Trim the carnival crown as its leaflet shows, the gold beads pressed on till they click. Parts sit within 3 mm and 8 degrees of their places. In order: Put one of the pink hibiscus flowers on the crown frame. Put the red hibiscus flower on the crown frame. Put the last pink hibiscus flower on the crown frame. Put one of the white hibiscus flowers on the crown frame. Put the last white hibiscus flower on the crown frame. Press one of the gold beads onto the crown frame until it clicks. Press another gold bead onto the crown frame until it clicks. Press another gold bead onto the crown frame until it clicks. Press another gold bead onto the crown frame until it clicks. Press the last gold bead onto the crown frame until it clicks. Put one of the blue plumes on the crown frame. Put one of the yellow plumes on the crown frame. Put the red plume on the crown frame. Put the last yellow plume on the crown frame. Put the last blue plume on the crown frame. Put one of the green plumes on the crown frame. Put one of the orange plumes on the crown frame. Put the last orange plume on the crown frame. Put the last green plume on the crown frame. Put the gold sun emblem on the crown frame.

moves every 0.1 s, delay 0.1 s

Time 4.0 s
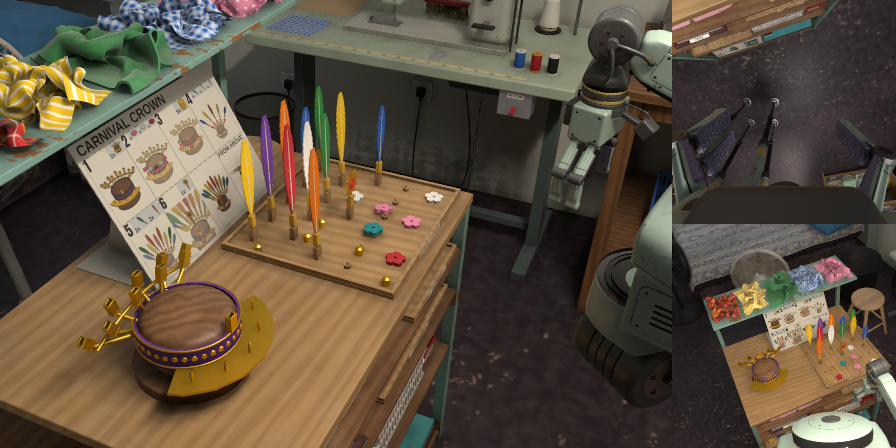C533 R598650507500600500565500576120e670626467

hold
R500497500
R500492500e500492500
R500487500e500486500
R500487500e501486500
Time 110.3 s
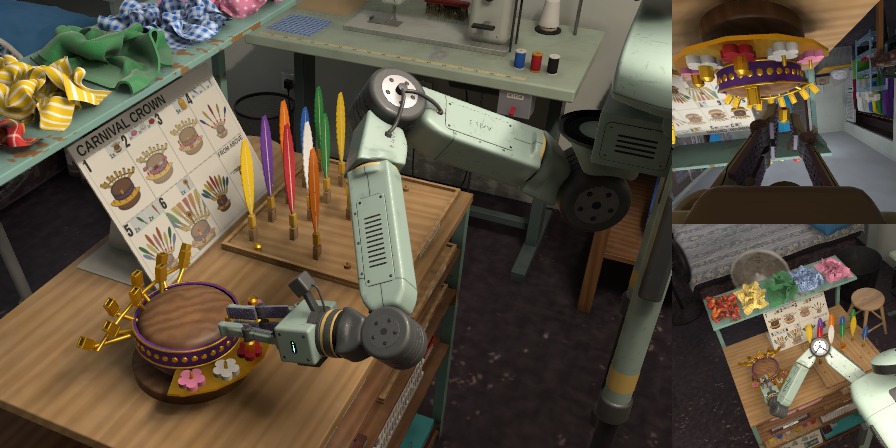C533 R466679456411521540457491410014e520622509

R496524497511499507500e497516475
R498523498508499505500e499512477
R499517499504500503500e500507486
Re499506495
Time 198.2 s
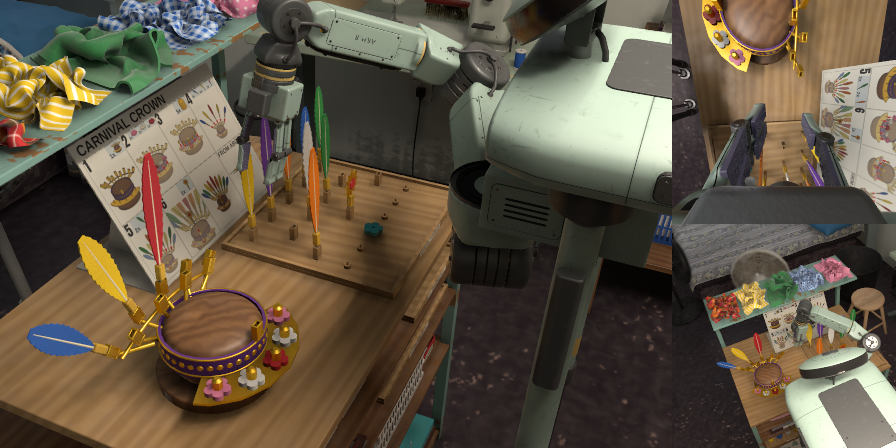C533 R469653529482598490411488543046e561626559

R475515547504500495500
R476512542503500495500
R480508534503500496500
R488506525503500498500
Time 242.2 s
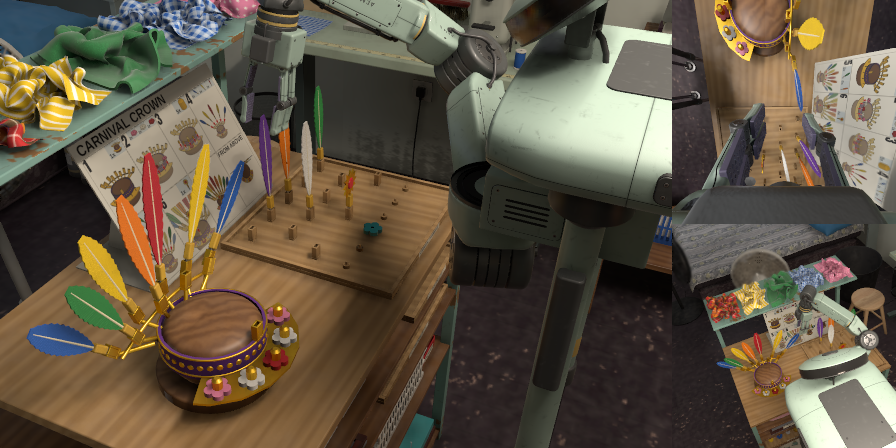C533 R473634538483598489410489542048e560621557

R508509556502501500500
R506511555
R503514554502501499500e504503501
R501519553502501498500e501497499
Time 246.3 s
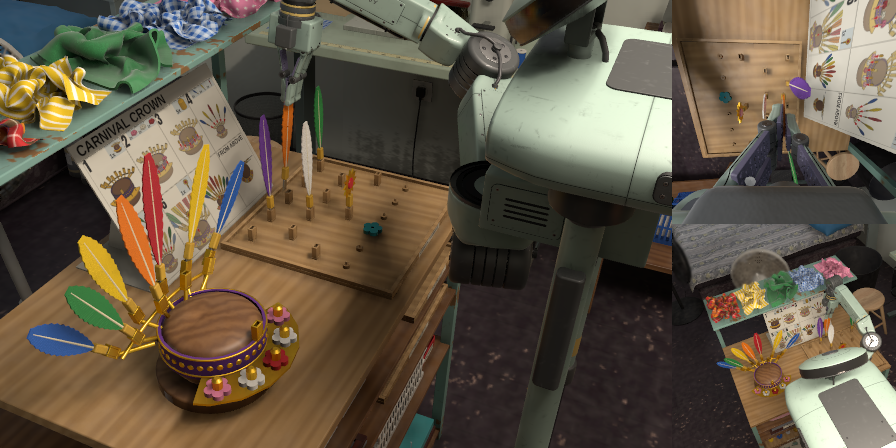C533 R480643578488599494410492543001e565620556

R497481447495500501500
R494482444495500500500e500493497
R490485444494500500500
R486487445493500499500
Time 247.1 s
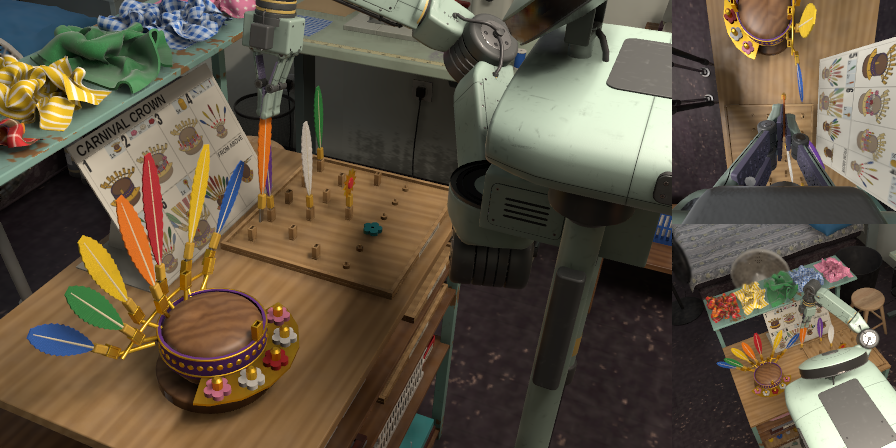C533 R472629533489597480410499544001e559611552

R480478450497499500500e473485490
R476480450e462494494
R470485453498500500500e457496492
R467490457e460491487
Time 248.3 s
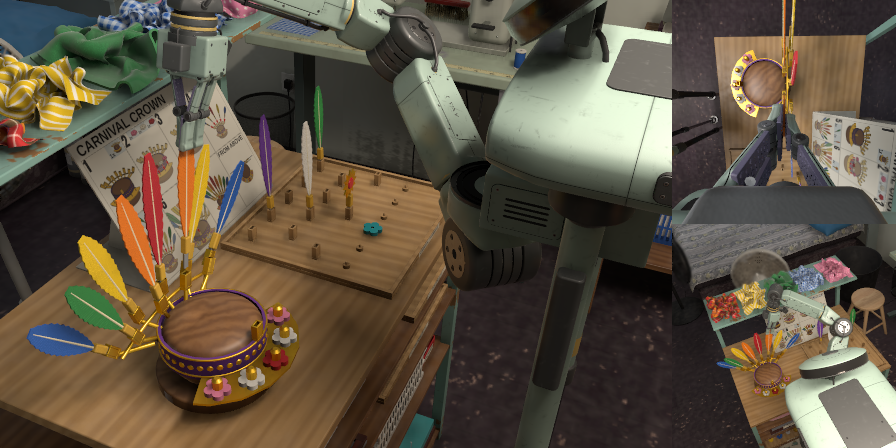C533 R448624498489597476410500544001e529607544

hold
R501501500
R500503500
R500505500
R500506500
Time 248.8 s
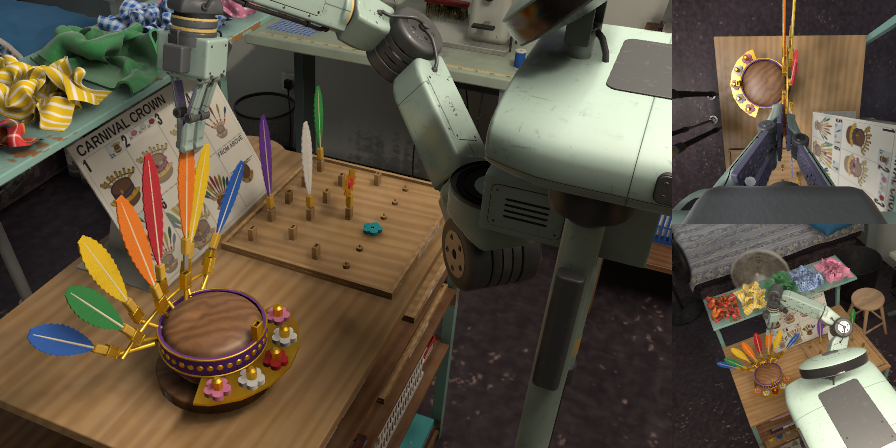C533 R448626498489597477410500543001e529608545

R500506499
R500505499
R499505499
R499505499
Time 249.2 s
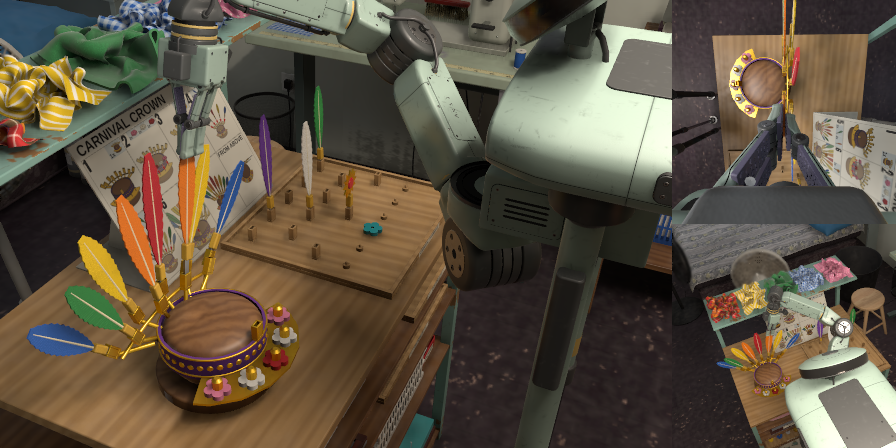C533 R448628497489597477410500543001e529609545

R500506499
R500506499
R500505500
R499505499
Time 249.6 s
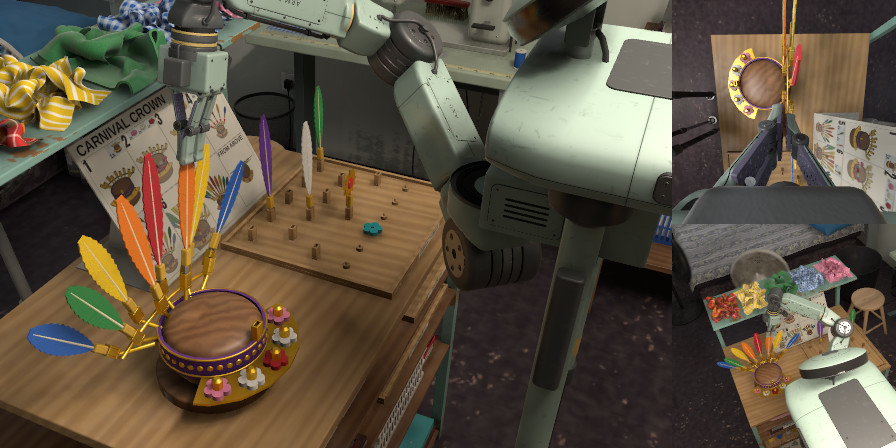C533 R448630497489597476410500543001e529610546

R499506499
R500506499
R500505499
hold
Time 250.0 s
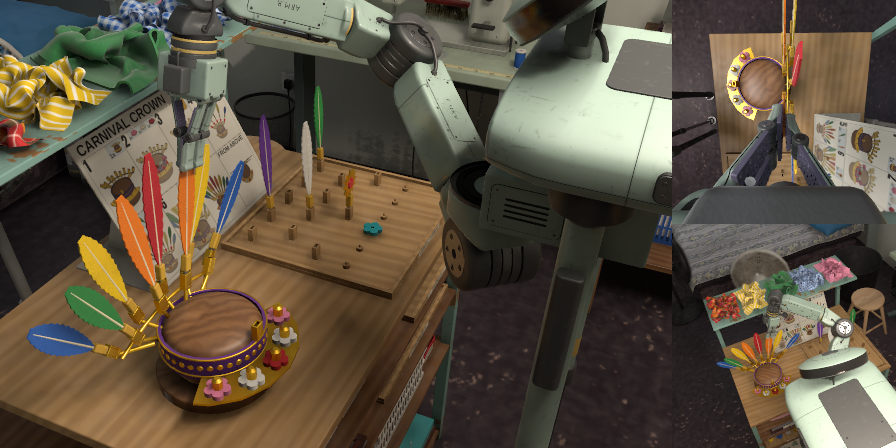C533 R448632497489597477410500543001e529610547

hold
R500501500500500500537
hold
hold
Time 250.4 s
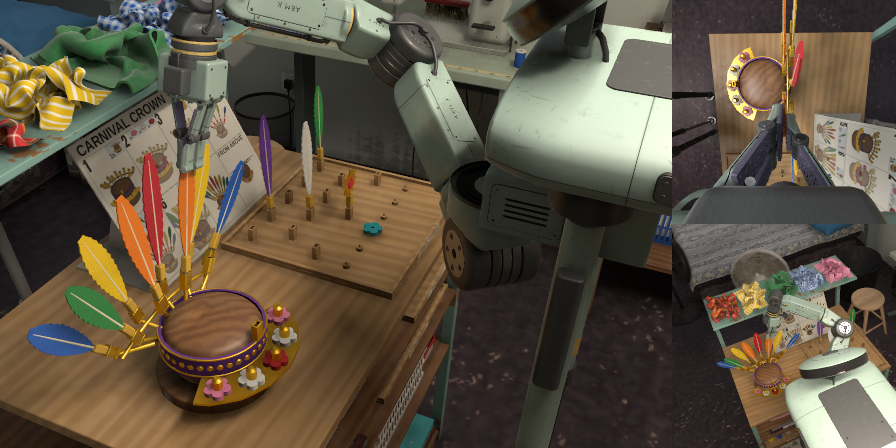C533 R448633497489597477410500543008e529610547

hold
hold
hold
hold
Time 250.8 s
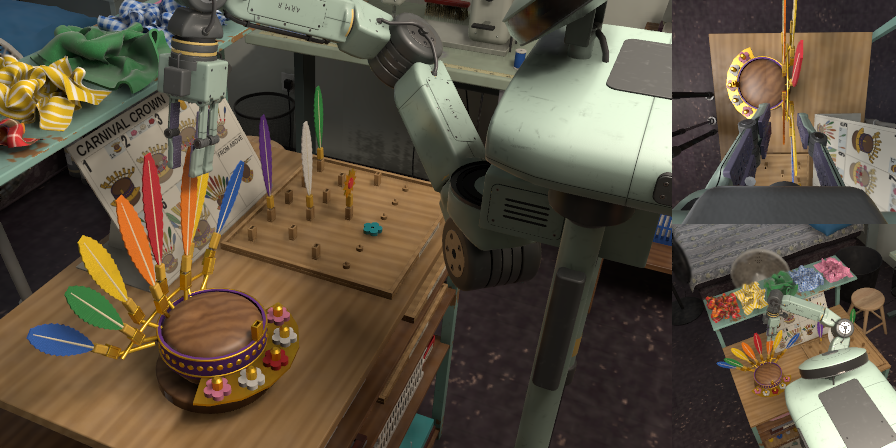C533 R448633497489597477410500543043e529610547

hold
R500499501
R502491504
R504482509
R507476514
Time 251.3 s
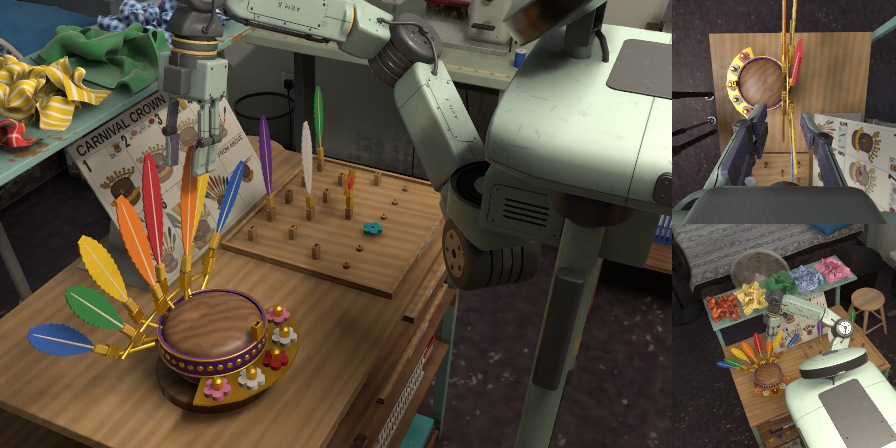C533 R448630498489597477410500543043e530609546

R510475520
R516483531501500500500
R522493541501500501500e523508512
R525503547501500501500
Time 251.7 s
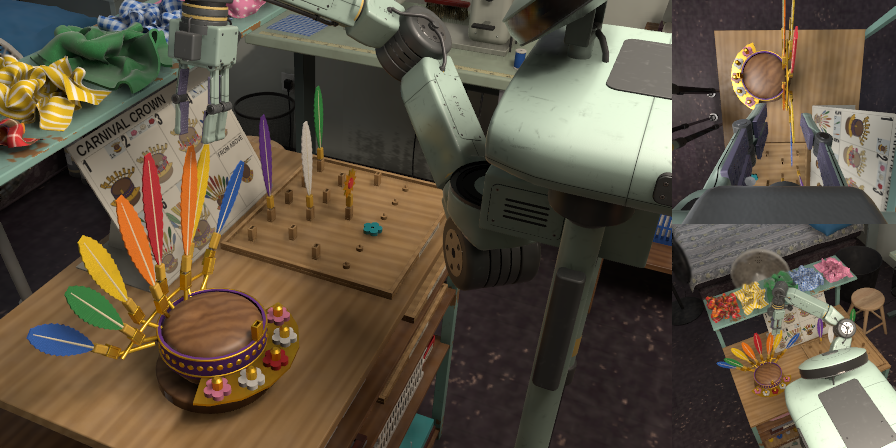C533 R454622508488597477410499543043e537609548

R525510548
R524514549502500500500
R523516549
R522517549502500500500
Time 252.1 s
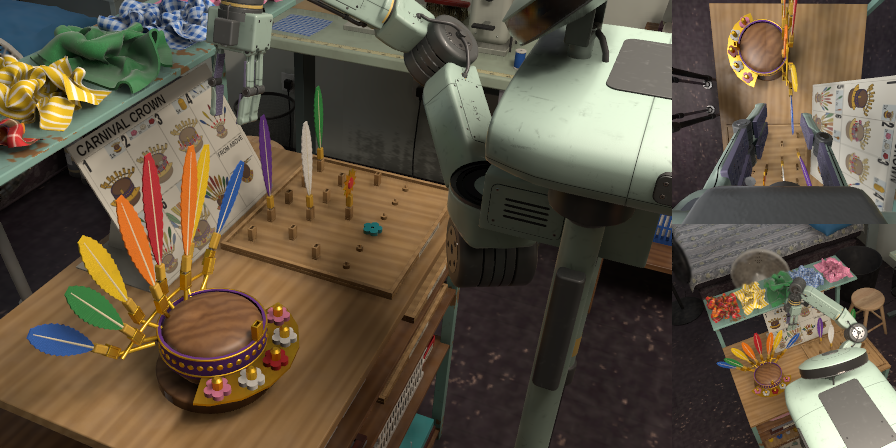C533 R464626528487597479410497543043e549616554

R521519549503500500500
R521520549503500499500e527507503
R520520549503500499500e525503501
R520519549504500500500e523506502
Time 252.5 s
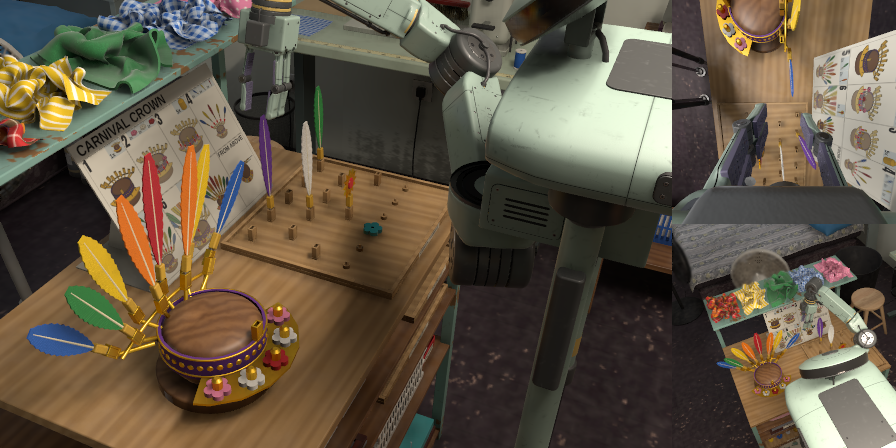C533 R473634549487597481410496543043e560620556

R522519549504500500500e524501499
R523520549504500499500e522501498
R522518548504500499500
R519519549504500499500
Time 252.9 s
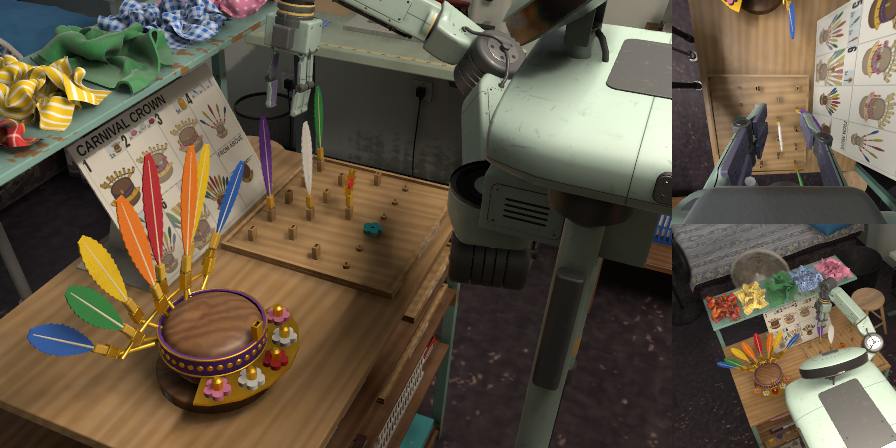C533 R482642569488598486410495543043e568622556

R517520551503500499500
R513520550503500499500
R510521551504500499500
R507522553504500499500
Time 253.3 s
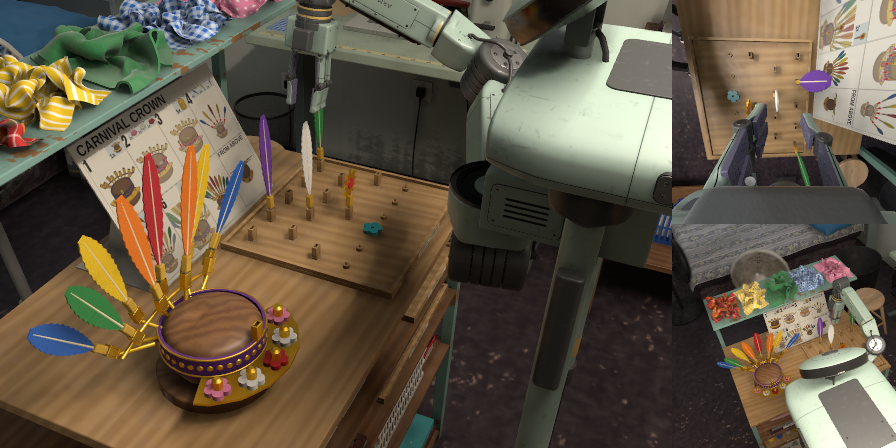C533 R488650590489599489410494542043e568626558

R504522553503500499500
R501521549503501498500
R500520545503501498500
R501517536
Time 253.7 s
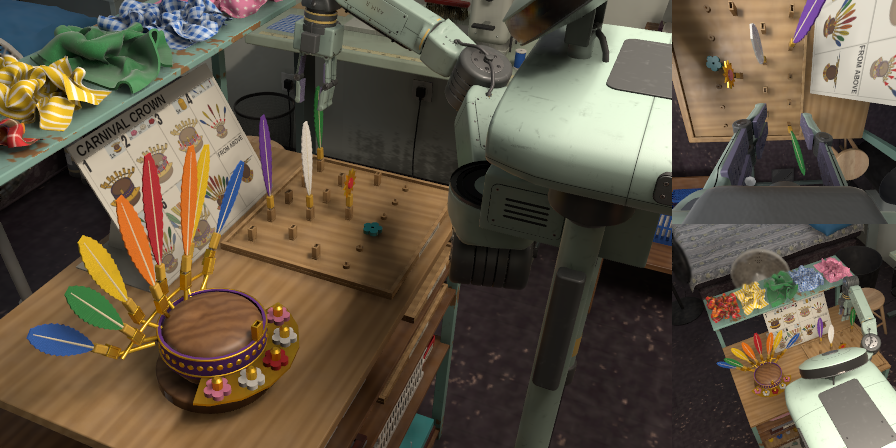C533 R490659611491599493410495542043e558629560

R503514529502500500500
R506514526502500500500
R509516527
R509515523
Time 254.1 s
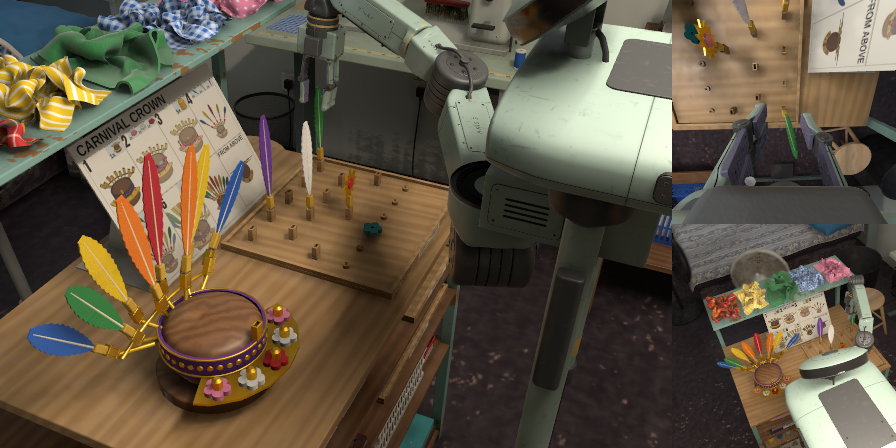C533 R493666624492599494410495542043e551631560

R507511518
R503506510
R500502504
hold
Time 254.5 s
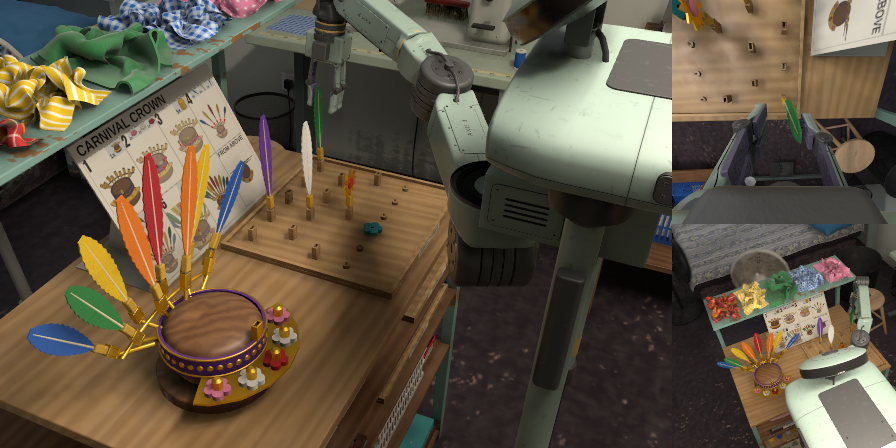C533 R495670630491599494410495542043e547633560

hold
hold
R500500500500500500460
R500500500500500500460
R500500500500500500460
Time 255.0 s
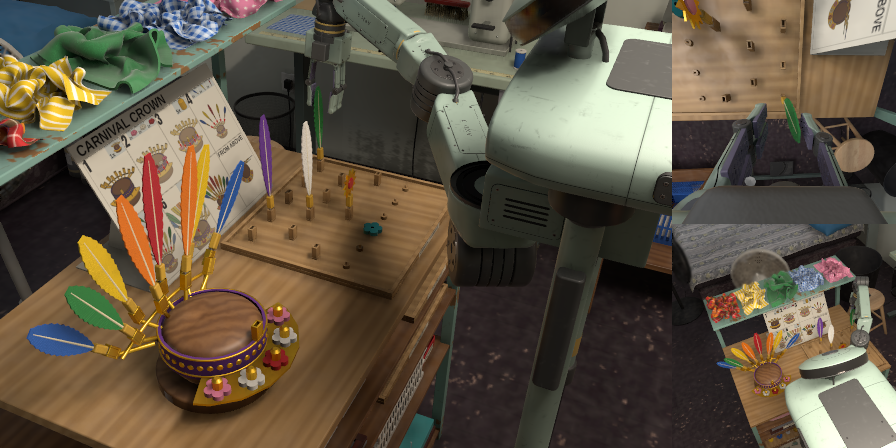C533 R495670630492599495410495542040e547633560

R500500500500500500463
hold
hold
hold
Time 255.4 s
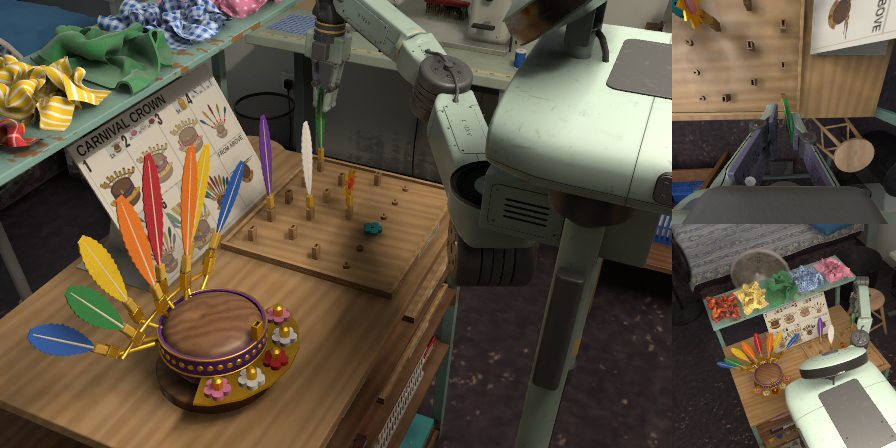C533 R495670630492599495410495542007e547633560

hold
hold
hold
hold
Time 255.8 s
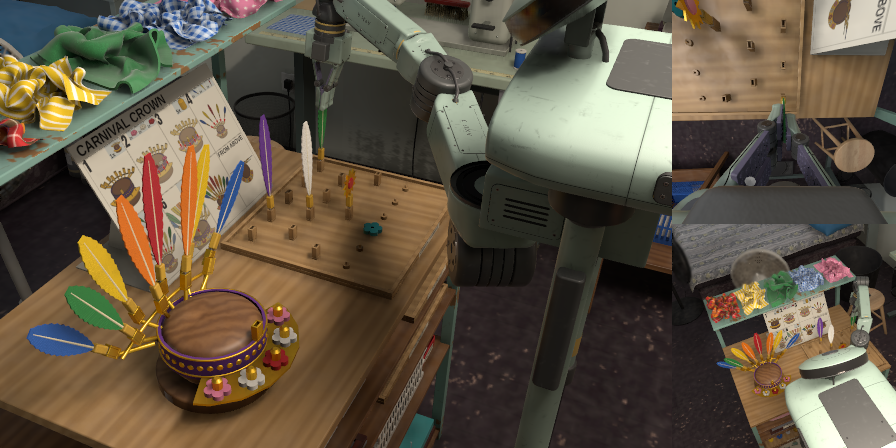C533 R495670630492599494410495542001e547633560

hold
R500495500
R500486500
R501481499
R501482498
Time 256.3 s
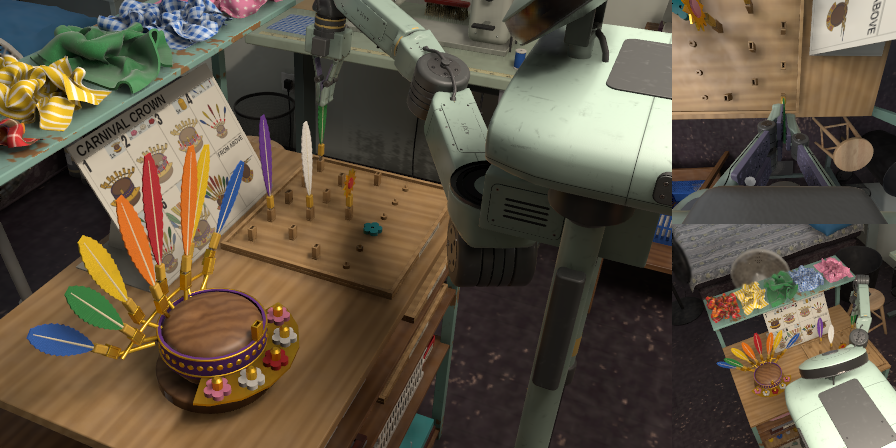C533 R495665630492599495410495542001e545630559

R501487494
R502490487499500500500
R505490477498500501500
R507489466497500501500
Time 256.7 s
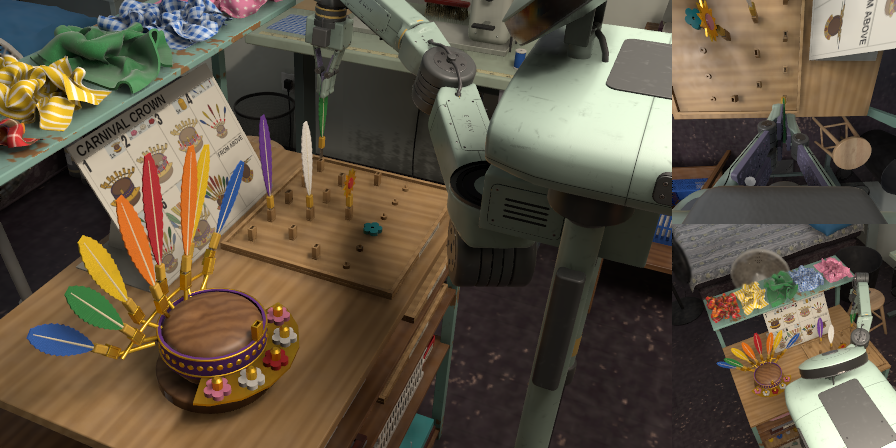C533 R496660625491599494410495542001e552628559

R508487457496500501500
R508486449495501501500e546491493
R507486445495501501500e542489491
R506487443494500501500
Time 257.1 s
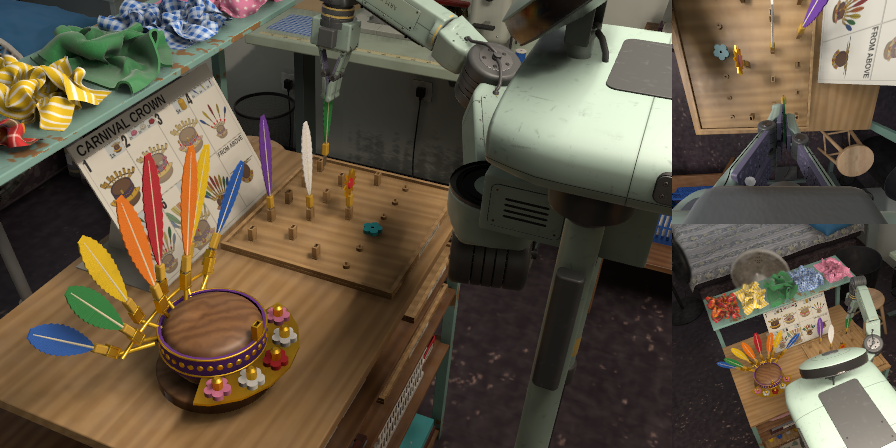C533 R499655605490599490410495544001e571625557

R503487444493500502500
R500488444493500502500
R494488446492500502500
R485489448491500502500
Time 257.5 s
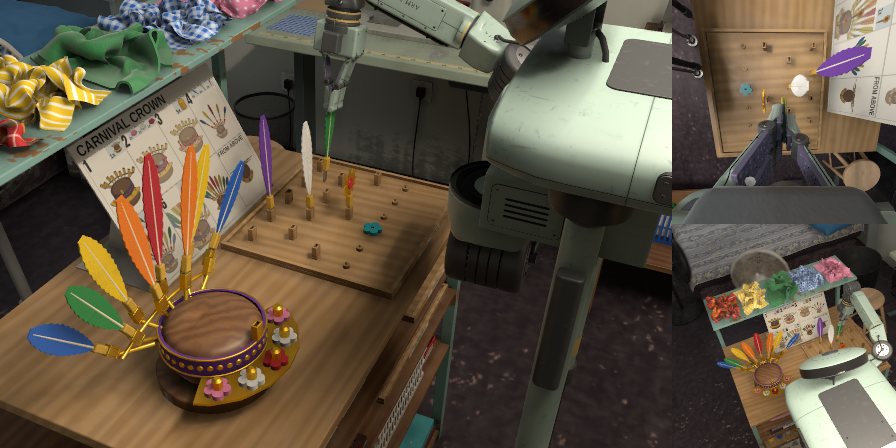C533 R499650582487598483410496544001e582624554

R477490450490500502500
R471489451489500503500
R469487452488500503500
R470485452488499503500
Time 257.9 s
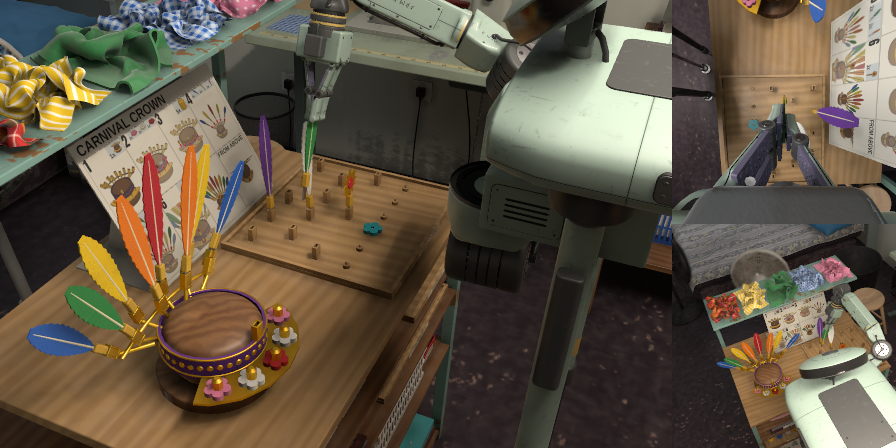C533 R489645562484594469410500544001e578623555

R470485453489499503500
R469487453490499504500
R466490454491500504500e478508507
R464493456492500505500e475511508
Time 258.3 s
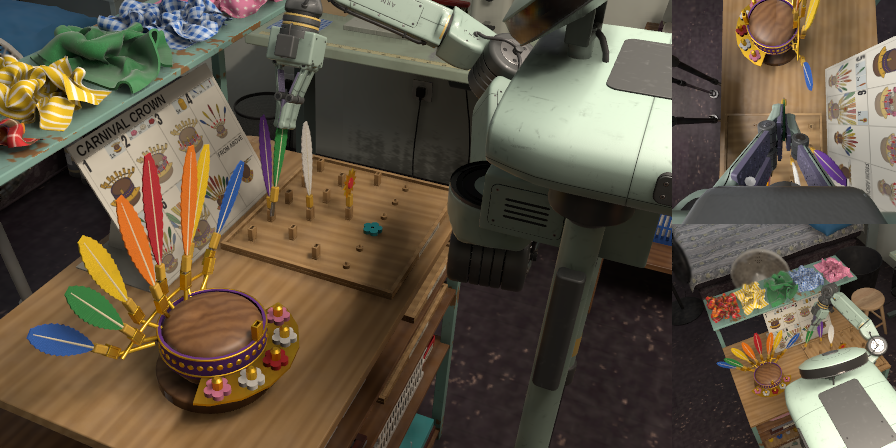C533 R476640542481588457410502543001e570623557

R464498459493500505500
R467503463494500504500
R474508470495500503500
R482512479
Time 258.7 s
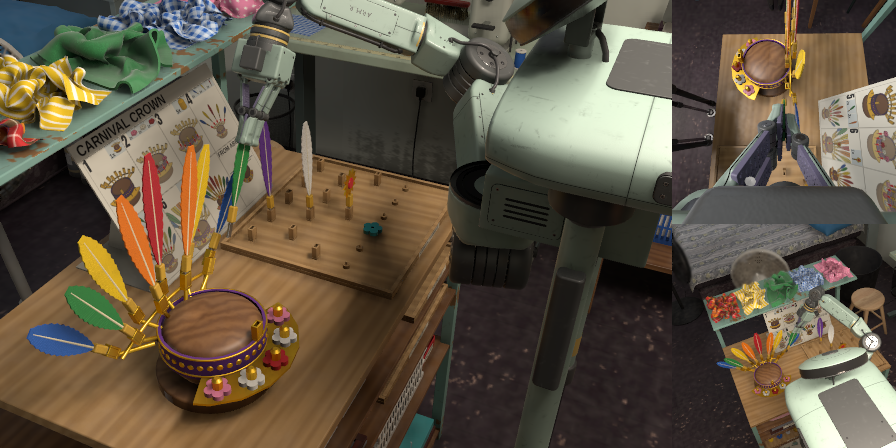C533 R463641527477583449410501543001e561625558

R491510489
R497505496
hold
hold
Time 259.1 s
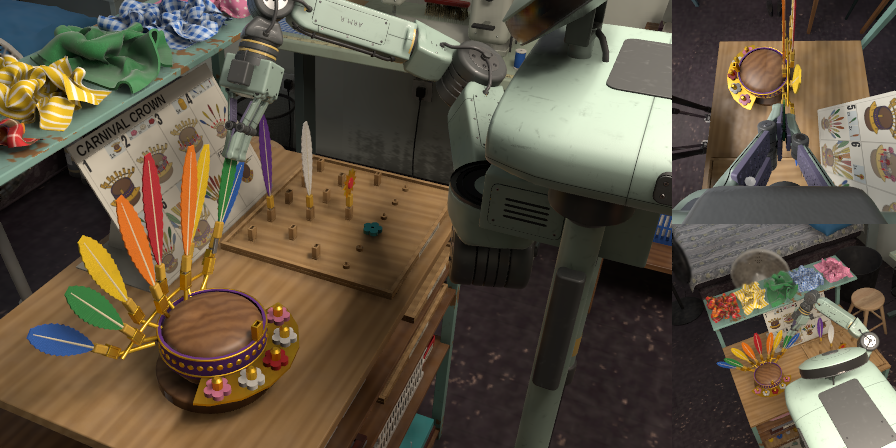C533 R461644524476582449410500543001e560626559

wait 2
R499500499
R498501497
R497501495
R497502495
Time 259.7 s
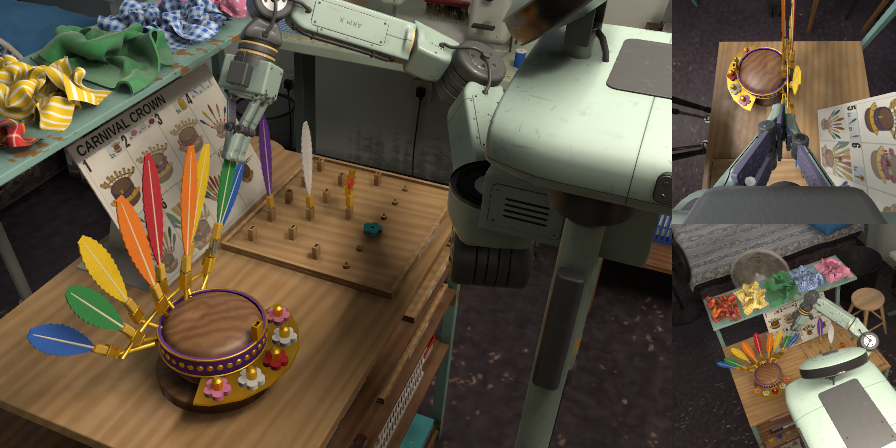C533 R460644523476582449410500543001e559626559

R498503497
R499505498
R499505498499500501500
R499505497
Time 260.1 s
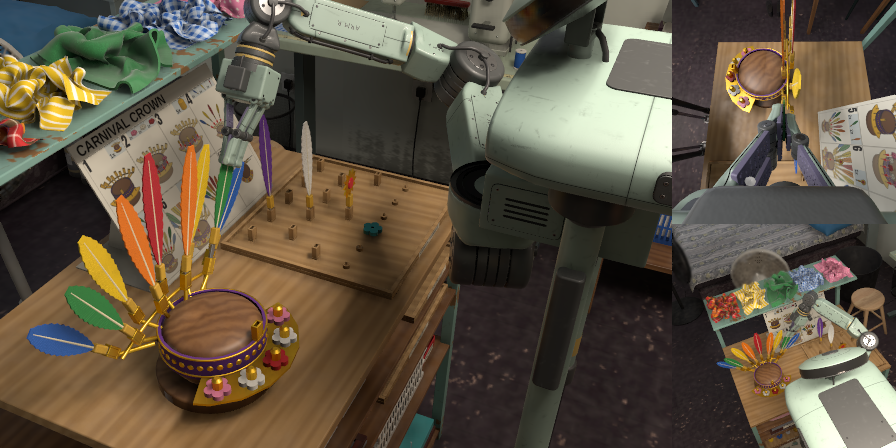C533 R459646522476582448410500543001e559627559

R499505497500500500500
R499505497
R498505498
R498504498
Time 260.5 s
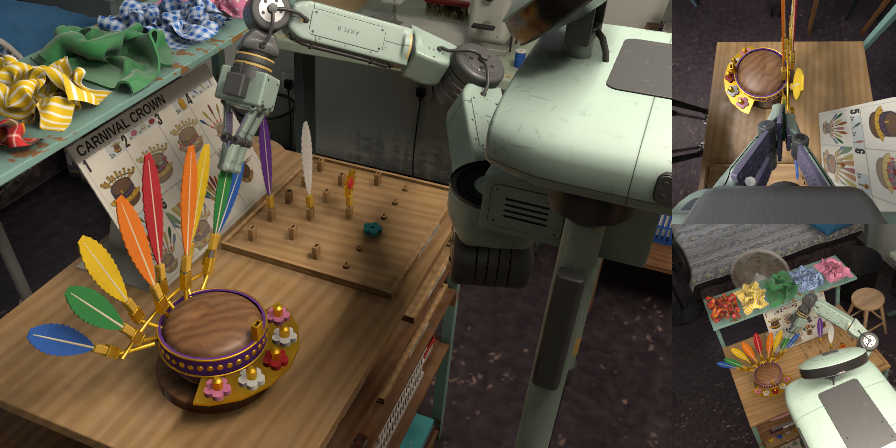C533 R459648521476582448410500543001e559628559

R499504497
R499505497
R499505497
R499504498
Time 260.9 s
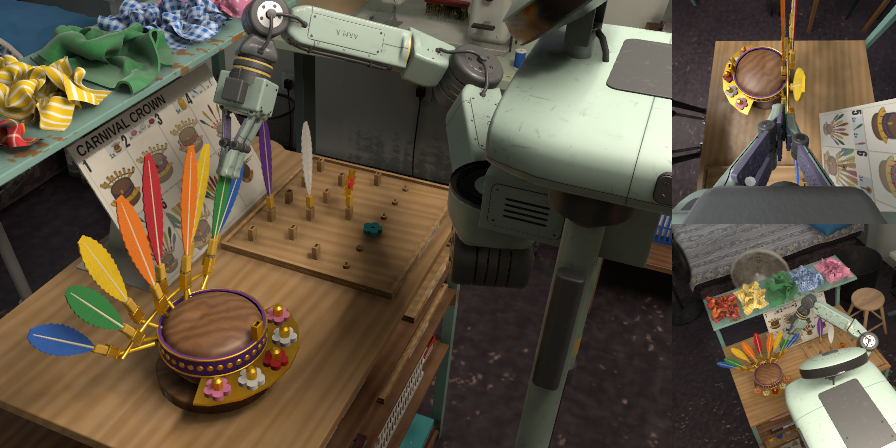C533 R458650520476582449410500543001e559628559

R500500500
hold
hold
hold
hold
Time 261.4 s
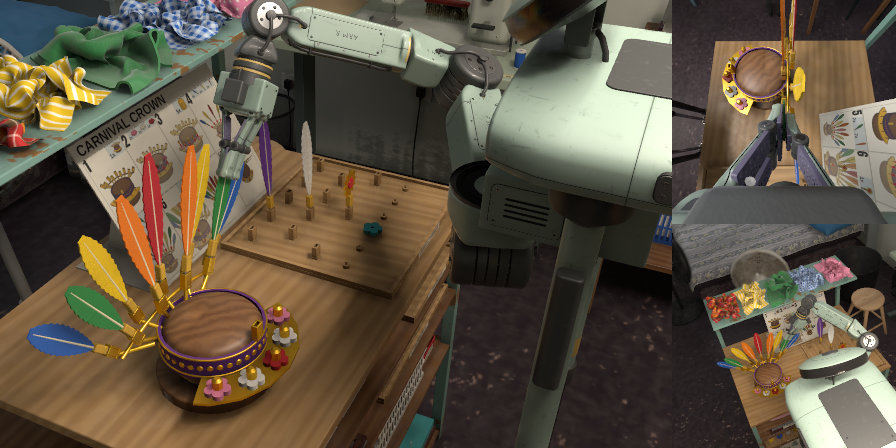C533 R458650520476582449410500543001e559628559

hold
R500500500500500500524
hold
hold
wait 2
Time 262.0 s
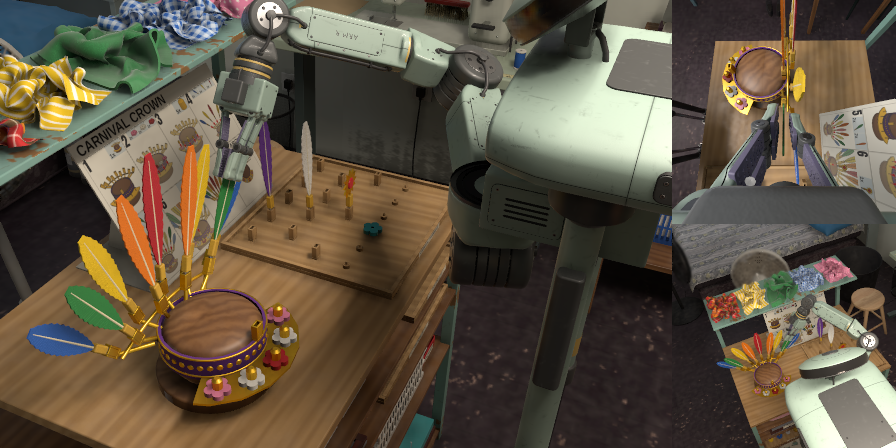C533 R458650520476582449410500543022e559628559

hold
hold
R502493503
R504485508
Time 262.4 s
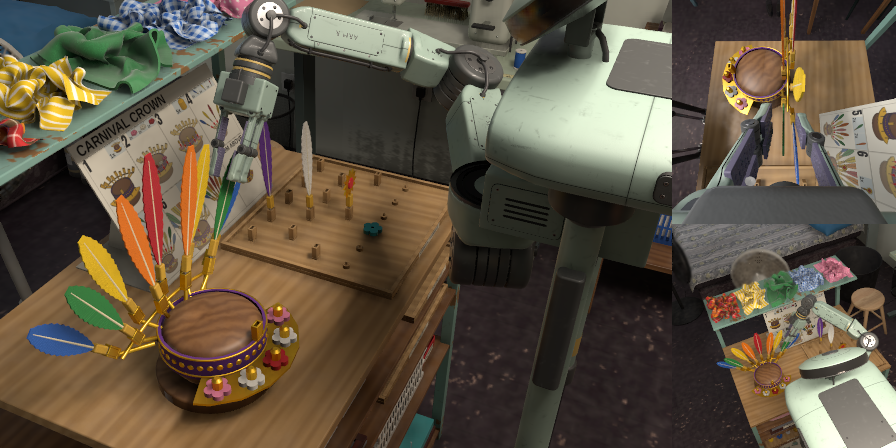C533 R459649520476582448410500543030e559628559

R506478513
R507476515
R511479518
R515485522
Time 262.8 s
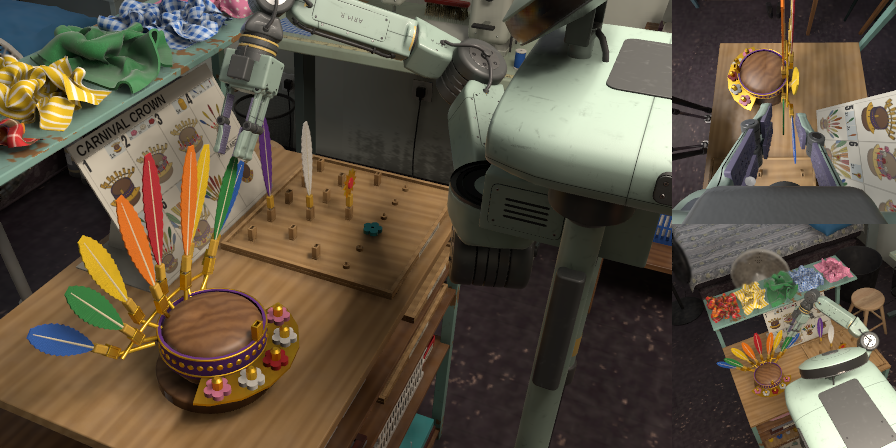C533 R462640526476582449410500543030e560624558

R521493529501500500500
R528500537
R532509539502500499500
R533515540
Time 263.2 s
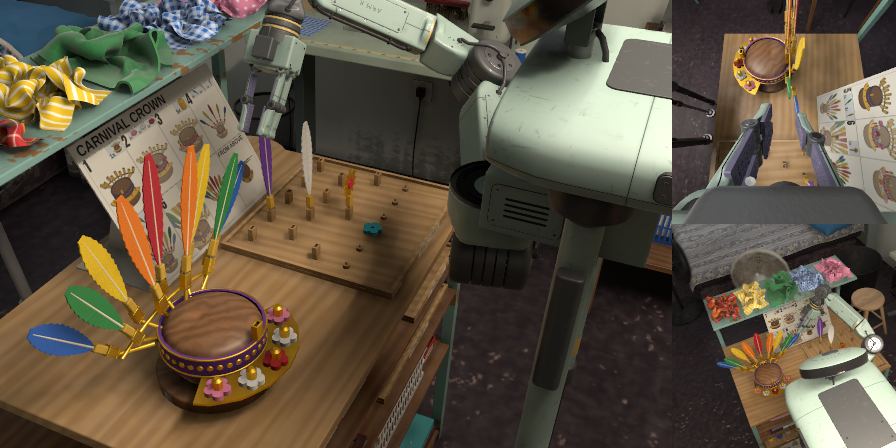C533 R473639540475583450410499543030e569626558

R533521539502500498500
R533525538503500498500
R533527536503499498500
R532527535503499498500e523504495
